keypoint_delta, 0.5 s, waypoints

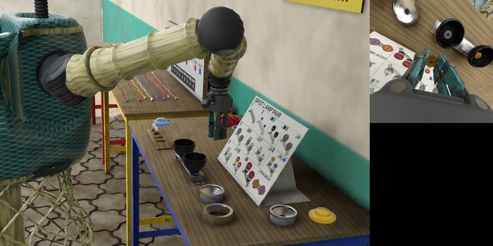R 134 569 1639, 1 100 1, -49 0 87, 22. Base. Camera 751, 1 31 95, 100 -3 0

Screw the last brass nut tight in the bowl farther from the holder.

R430557502512500521485500479 B500500500
